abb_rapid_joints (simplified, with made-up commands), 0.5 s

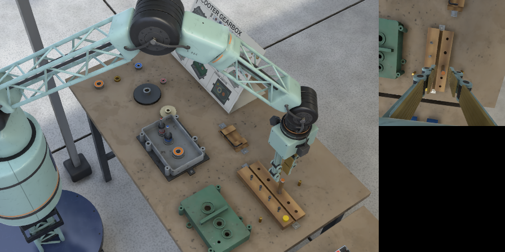R joints 39 52 78 0 51 50, 743 -585 146, -2 1 -100, 100 0 -2, 36. Torso joints 154. Camera 6 -1146 1547, 33 50 -80, 84 -55 0
MoveAbsJ [39.3,51.7,78.0,-0.1,51.5,50.5], v10, fine, tool0;
g_MoveTo 36.3;
Set_torso [154.5];

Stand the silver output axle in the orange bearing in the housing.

MoveAbsJ [39.5,52.4,77.5,-0.5,50.0,50.5], v30, fine, tool0;
